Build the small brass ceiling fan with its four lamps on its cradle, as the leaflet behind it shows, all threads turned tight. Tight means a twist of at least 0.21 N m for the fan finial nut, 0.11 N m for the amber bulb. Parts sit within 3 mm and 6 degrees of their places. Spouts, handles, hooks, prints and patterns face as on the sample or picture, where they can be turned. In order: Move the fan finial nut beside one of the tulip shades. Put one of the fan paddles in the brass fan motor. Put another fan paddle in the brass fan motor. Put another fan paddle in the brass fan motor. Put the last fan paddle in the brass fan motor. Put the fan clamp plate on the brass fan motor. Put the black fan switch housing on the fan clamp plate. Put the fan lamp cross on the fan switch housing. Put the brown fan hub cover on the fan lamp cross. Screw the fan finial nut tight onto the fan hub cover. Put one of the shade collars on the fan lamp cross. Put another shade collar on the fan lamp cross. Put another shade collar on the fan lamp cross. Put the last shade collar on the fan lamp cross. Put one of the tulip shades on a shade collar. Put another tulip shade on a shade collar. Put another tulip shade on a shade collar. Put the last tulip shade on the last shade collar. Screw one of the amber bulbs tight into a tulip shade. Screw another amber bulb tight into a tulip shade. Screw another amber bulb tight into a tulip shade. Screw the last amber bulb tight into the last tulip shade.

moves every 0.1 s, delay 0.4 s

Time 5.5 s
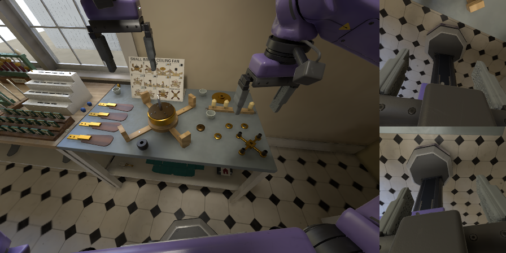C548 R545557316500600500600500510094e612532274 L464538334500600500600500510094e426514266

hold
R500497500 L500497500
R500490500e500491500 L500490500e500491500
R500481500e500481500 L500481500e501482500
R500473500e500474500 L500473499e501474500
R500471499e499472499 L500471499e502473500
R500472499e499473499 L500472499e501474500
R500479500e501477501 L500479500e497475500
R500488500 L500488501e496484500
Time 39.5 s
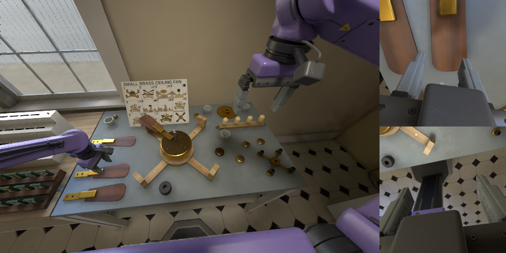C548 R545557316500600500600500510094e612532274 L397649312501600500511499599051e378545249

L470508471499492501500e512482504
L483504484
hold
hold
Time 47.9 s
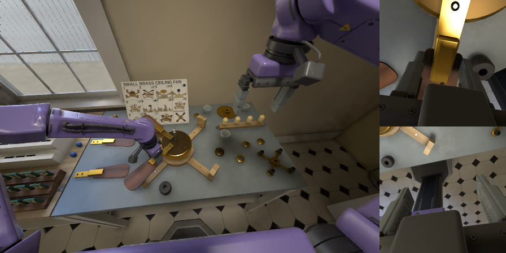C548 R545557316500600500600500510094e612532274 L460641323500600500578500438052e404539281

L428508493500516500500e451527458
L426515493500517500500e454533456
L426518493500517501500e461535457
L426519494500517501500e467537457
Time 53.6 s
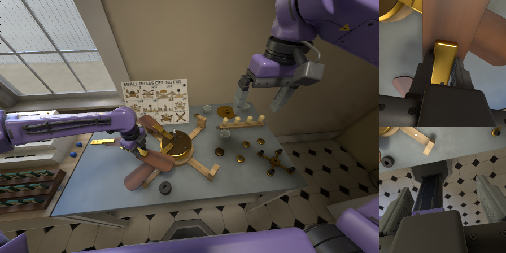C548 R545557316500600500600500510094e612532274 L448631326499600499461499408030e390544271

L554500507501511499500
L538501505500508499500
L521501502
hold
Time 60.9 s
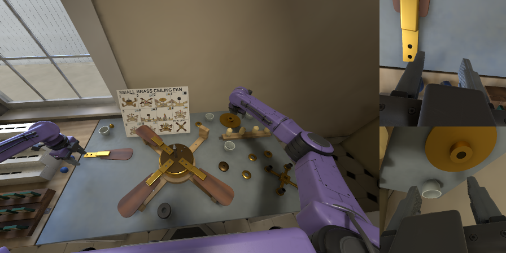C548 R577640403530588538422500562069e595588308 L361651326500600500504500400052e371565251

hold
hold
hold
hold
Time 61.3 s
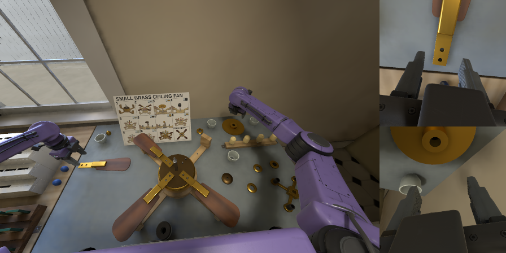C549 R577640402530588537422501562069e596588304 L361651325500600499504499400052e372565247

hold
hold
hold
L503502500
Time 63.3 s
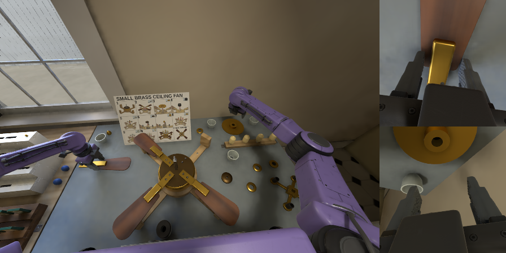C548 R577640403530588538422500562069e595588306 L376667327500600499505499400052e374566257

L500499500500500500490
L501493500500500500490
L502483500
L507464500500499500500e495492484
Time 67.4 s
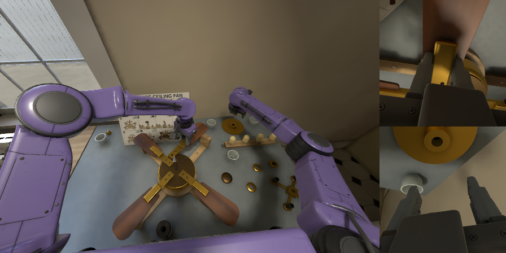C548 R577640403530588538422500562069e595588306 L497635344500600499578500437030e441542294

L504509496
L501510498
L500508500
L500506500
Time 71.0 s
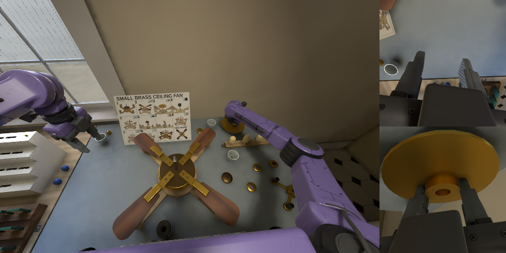C548 R574655399531587537424500565047e594595305 L413595313501600500486500401052e373552240

R451464453500512500500e492484507
R449469451500513500500
R448471450500513500500
R448473450499513500500
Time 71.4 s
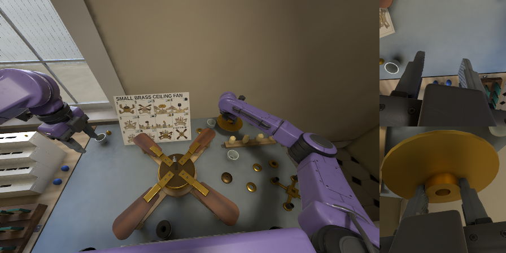C548 R562637386535588533432500573047e597589305 L412595312500600500484500401052e372553239

R447473449499513500500e472464512
R447473449499513500500e468460511
R447473448500513500500e462456509
R447473448500513500500
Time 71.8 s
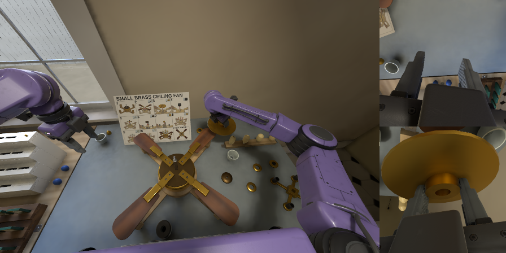C548 R544626369539588528443499582047e594582307 L412595312500600500484500401052e372553240

R447474448500513500500
R447474448499513500500
R447476448499513500500e449459493
R446481447500513500500e447466490
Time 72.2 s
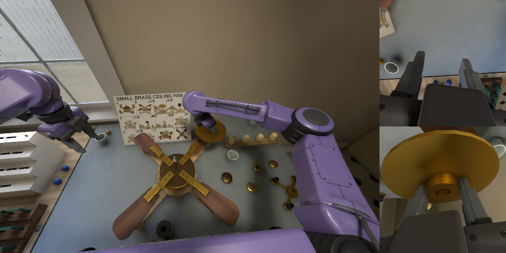C548 R526617351543588521457499590047e583568311 L412595312500600500484500401052e372553240

R446487447500513500500e446474488
R449495449500513500500
R454501454500512500500
R465506466500509500500
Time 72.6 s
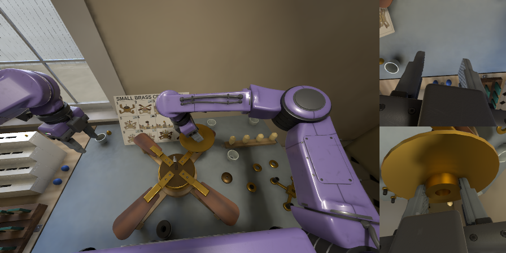C548 R508609333546588514471500596047e567552310 L412595312500600500485500401052e372553240

R478508478
R490506490
R497503496500501501500
hold
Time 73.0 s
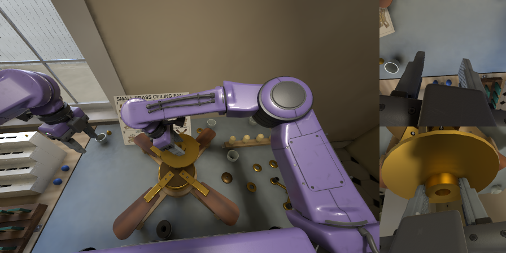C548 R491608316548587507486500599047e549544306 L412595312500600500485500401052e372553240

hold
hold
R499501500
R499504501
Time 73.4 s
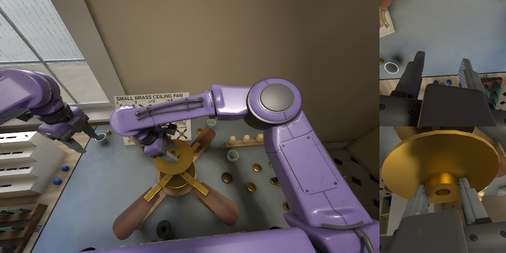C548 R487610312548588506489500599047e543544304 L412595312500600500484500401052e372553240

R500511501e499511505
R500518501
R500522500
R500522500
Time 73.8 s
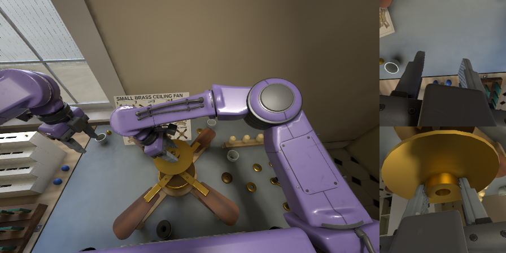C548 R487610312548588506489500599047e543544304 L412595312500600500484500401052e372553240

R500521500
R500521500
R500525499e499519506
R500530500
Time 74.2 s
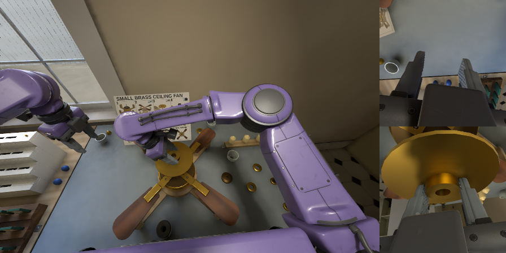C548 R487616312548588506489500599047e542548306 L412595312500600500484500401052e372553240

R500533500
R500533500
R500529500
R500524500e497518503
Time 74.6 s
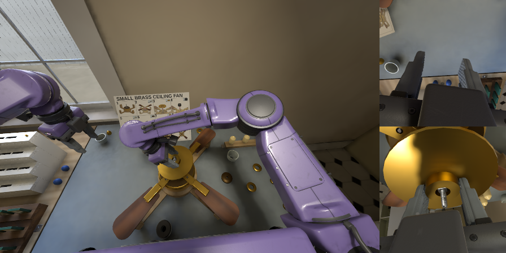C548 R487625313548588506489499599047e541553308 L412595313500600500484500401052e372553240

R501516500500500500460
R500508500500500500490
R500502500500500500490
R500500500500500500490
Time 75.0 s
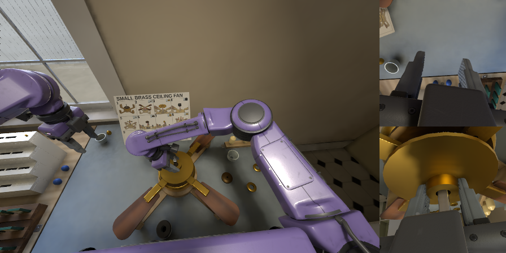C548 R487635312548588505489500599044e541560309 L412595312500600500484500401052e372553240

hold
hold
hold
hold
R501500500500500500525
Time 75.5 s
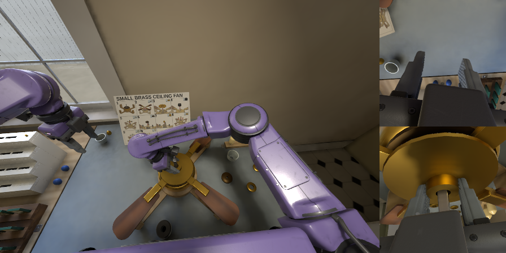C548 R487639313547588505489500599044e540564310 L412595312500600500484500401052e372553240

hold
hold
hold
hold
hold
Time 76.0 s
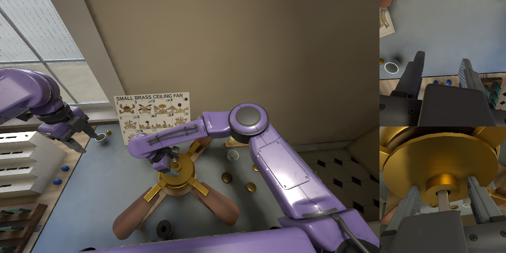C548 R487639313548588505489500599069e540564310 L412595312500600500484500401052e372553240

R500497500
R500490500
R504480500 L504501499
R512469502500502501500e516478500 L511502498
R527466504500505503500e535476503 L524506495
R545469508499508505500e555479505 L539509493
R560480510499510506500e570485504 L553513491500500500527
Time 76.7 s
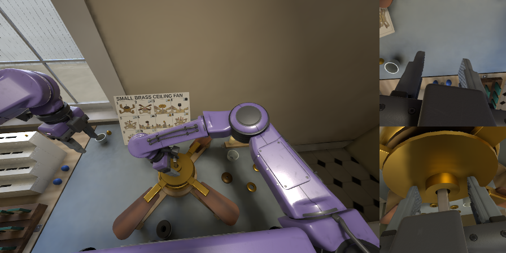C548 R487638313548588505489500599069e541563310 L412595312500600500484500401052e372553240

R569491512499511507500e579494500 L561515492
R572502512500512507492e582505495 L565517493
R573509513501512507500e584512488 L566518494
R573513513501512507500e582517480 L566518493
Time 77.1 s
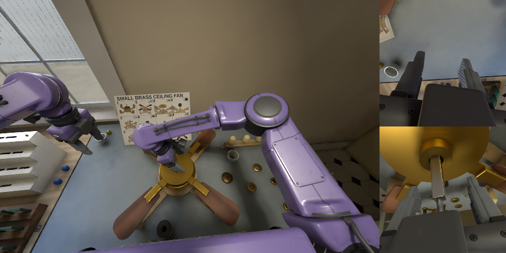C548 R495628314545589503494499600069e552556311 L419597311500600500485500401052e374551242

R573515513501512507500e579519472 L566517491
R573515512501513507500e576523464 L564517488
R573515512501513507500 L560515485
R573515513501513507500 L550513485e533486527
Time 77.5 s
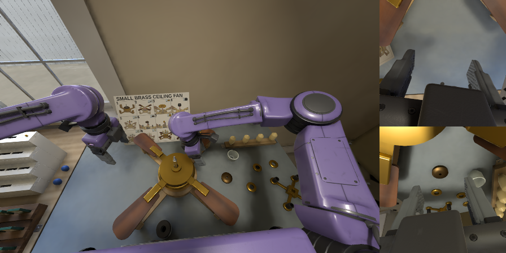C548 R519626319537593498507500600061e580556310 L440602309499600500485500401079e380542251

R573515513502512506500 L537510487e525491519
R573514513503512506500 L523506491e515496512
R572515513503512506500
R572514514503512506500
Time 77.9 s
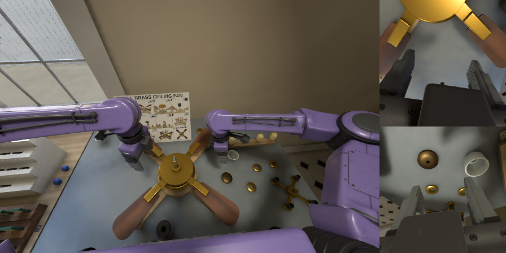C548 R544631323527596494523500597061e607563299 L462608306499600500485500401079e393533264

R573515514503512506500 L500500500
R573514514504512506500
R573514514504512506500
R571514514504512506500
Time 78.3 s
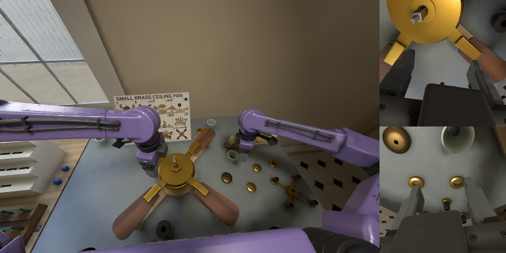C548 R569637328517598493537500593061e625571280 L473611302500600500485500401079e400530269

R569514514504511506500
R560512512504510505500
R546508510504508503500
R529505506
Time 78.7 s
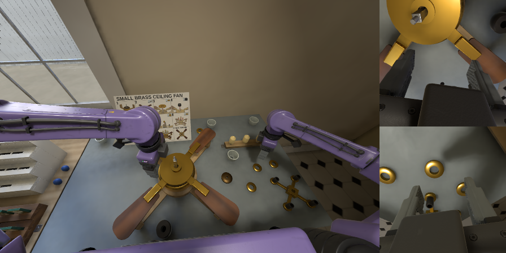C548 R595642334508600495550500587061e632575265 L473611302500600500484500401079e400530270

R513502503501502500500
hold
hold
hold
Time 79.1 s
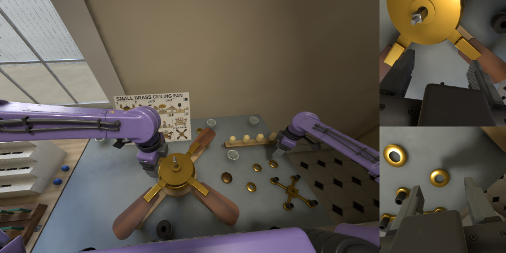C548 R617646338501600499561501580061e634576258 L473611302500600500484500401079e400530270

hold
B496500500
B486500500
B471500500
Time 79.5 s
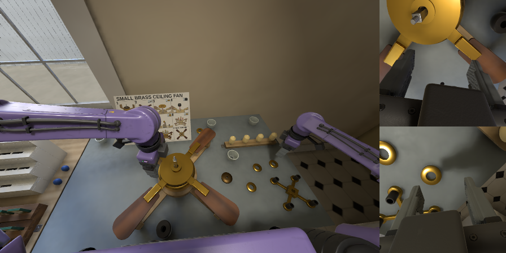C548 R620647339500600500562500579061e634576258 L473611302500600500484500401079e400530270

B456500499
B445500499
B439500499
B438500500
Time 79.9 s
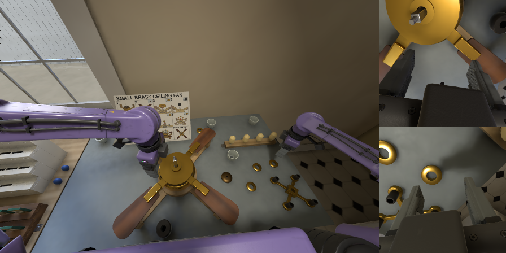C549 R620647339501600499562500579061e634576257 L473611302500600500484500401079e400530268

B442500499
B451500499
B464500499
B479500500
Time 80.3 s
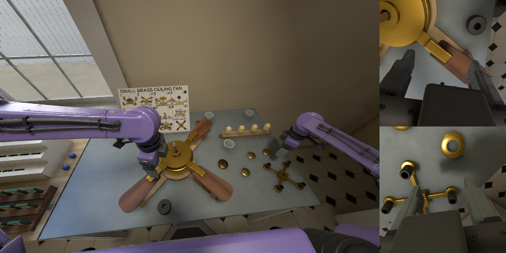C548 R620647339501600500562500579061e634576255 L473611302500600500484500401079e400530266

hold
hold
hold
hold
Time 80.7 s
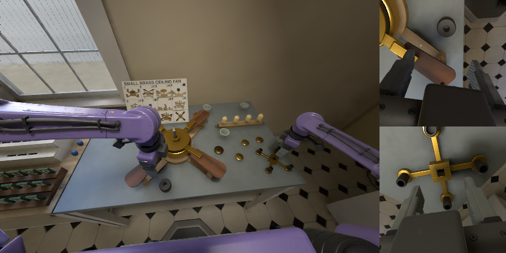C548 R620646340500600500562500579061e634577259 L473611303500600500484500401079e400530271

hold
hold
hold
hold
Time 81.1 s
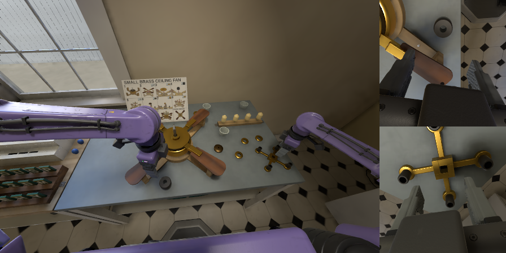C549 R620647339501600499562500579061e634576257 L473611302500600500485500401079e400530269

L500508501
L499517500
L499534499
L498548500e504517520
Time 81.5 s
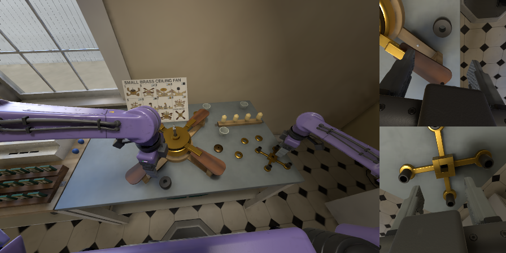C548 R620647339501600500562500579061e634576258 L473611302500600500484500401079e400530270

L498561501e507523526
L498566501e508527528
L498566501e511528528
L498561500e511527526
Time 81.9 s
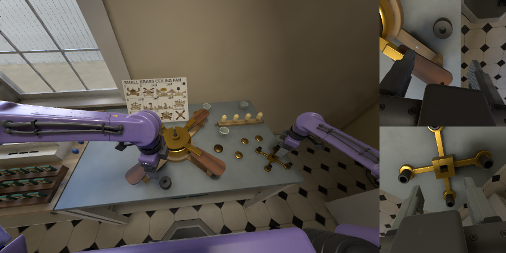C548 R620647339501600500562500579061e634576258 L473616302500600500485500401079e400532272

L498548500e509523520
L498533500
L499517500
L500507500
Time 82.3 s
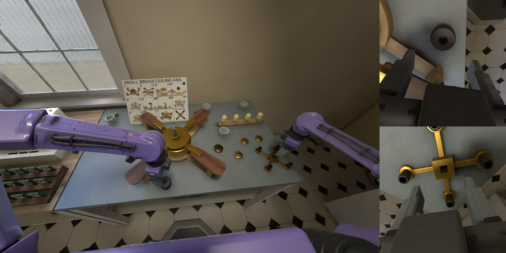C548 R620646339501600500562500579061e634576258 L472638303500600499484499401079e403540281

hold
hold
hold
L500504500
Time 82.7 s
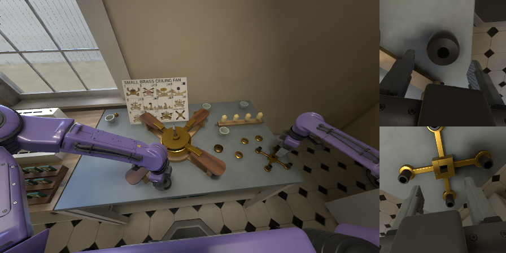C548 R620647339501600500562500579061e634576258 L471652303500600500484500401079e406547287

L500509499
L499519499
L499525499
L500528500500499500500e507518511
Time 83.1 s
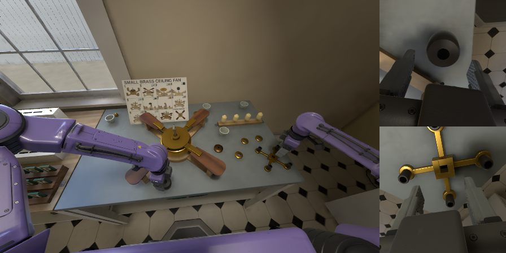C548 R620647339501600500562500579061e634576258 L471653303500600500484500401079e406547287

L500526500e506518510
L500519500
L500511500
L500505499
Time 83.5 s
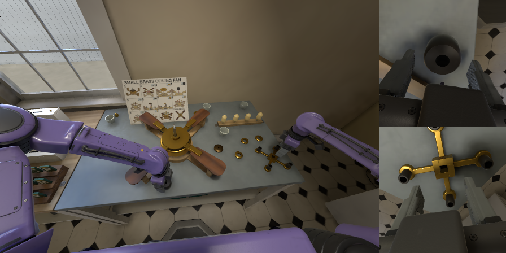C548 R620647339501600500562500579061e634576258 L471660302500600500485500401079e408550290

L500502500500500500460
L500500500500500500460
L500499500500500500460
L500499500500500500460
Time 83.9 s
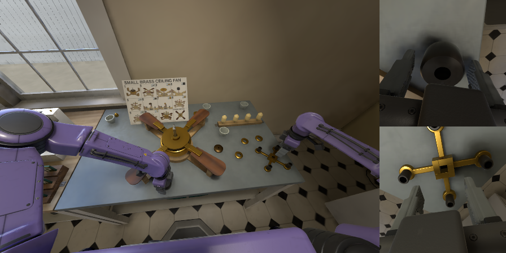C548 R620647339501600500562500579061e634576258 L471666302500600500485500401079e410555292

L500499500500500500490
L500494500500500500490
L500486502500500500490
L501472507
L503459513e491479487
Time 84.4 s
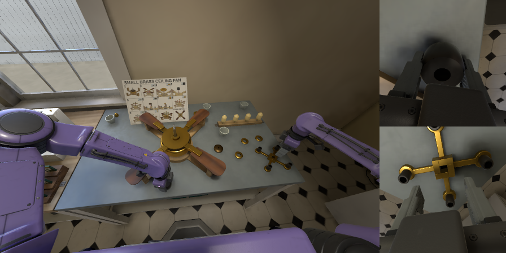C548 R620647339501600500562500579061e634576258 L471666302500600500485500401055e410555292

L506448521e491477485
L507443528e494478486
L508441534e499478488
L509441538e503481492
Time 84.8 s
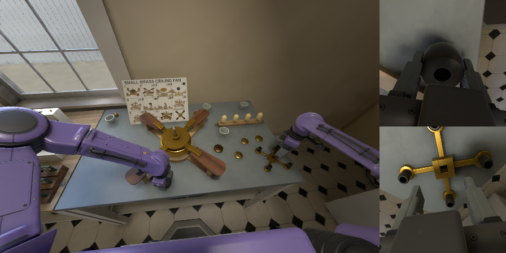C548 R620647339501600500562500579061e634576258 L471662303500600500485500401055e409553291

L511444541
L512446544
L512449547
L512450549
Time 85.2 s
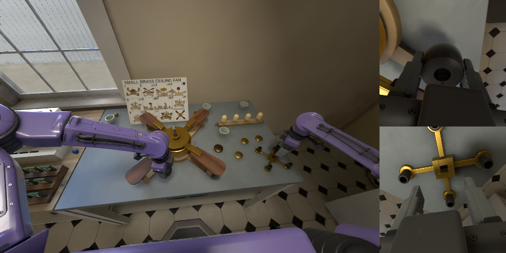C548 R620646339501600500562500579061e634576258 L473645311500600500485500401055e407544286

L512451550e524496508
L512452550e527499510
L512455549e531502511
L512460547
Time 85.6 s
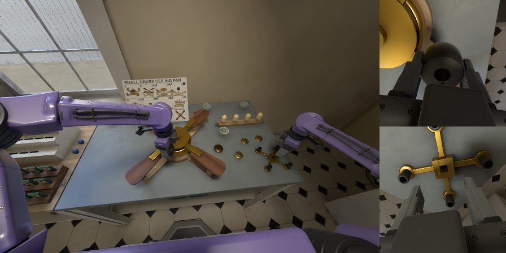C548 R620647339501600500562500579061e634576258 L477624327500600499485499401055e411539285

L510469538
L507478527
L503489514
hold
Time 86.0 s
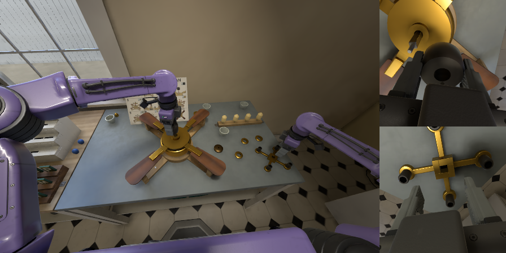C548 R620647339501600500562500579061e634576258 L481606345500600499485499401055e421538289

hold
hold
hold
L498505500
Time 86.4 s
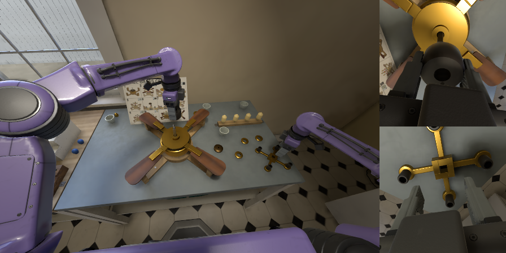C548 R620647339500600500562500579061e634576258 L484597356500600499485499401055e430539292

L496511501
L493522501
L492530502
L493537501
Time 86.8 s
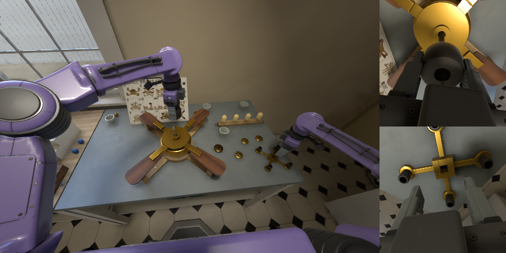C548 R620647339501600500562500579061e634576258 L484597356500600500485500401055e431539292

L494538501e491516506
L497534500
L498529500
L500525499
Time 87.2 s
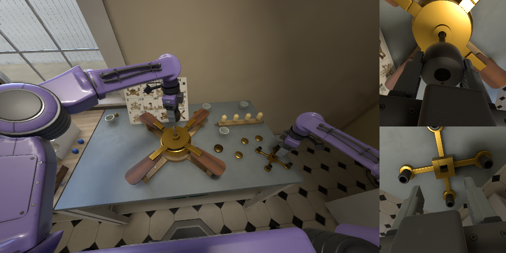C548 R620647339501600500562500579061e634576258 L482604357500600500485500401055e429541293

L500524499
L500527499
L500531500
L500532500
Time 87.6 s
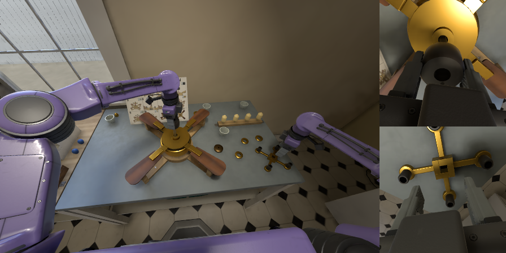C548 R620647339501600500562500579061e634576258 L481616357500600499485499401055e427546295

L500528500e499515505
L500519500
L500511499
hold
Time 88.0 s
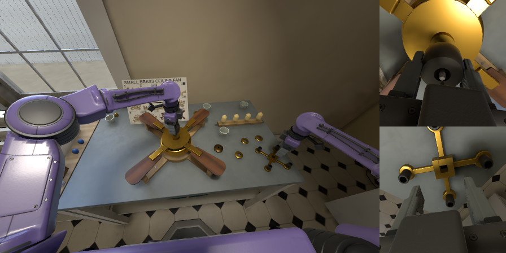C548 R620647339501600500562500579061e634576258 L481626357500600499485499401055e427550296

hold
hold
hold
R500504501 L500500500500500500524
